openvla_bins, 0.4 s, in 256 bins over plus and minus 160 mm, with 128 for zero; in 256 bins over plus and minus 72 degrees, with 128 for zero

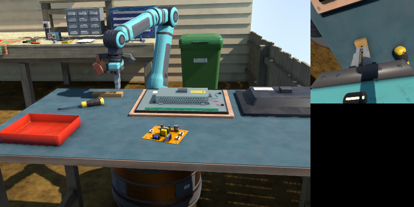R -182 -86 1435, 3 94 34, -14 34 -93, 8. Base. Camera 1296, -4 -94 -33

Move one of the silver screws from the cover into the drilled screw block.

127 138 133 128 128 128 0 128 128 128
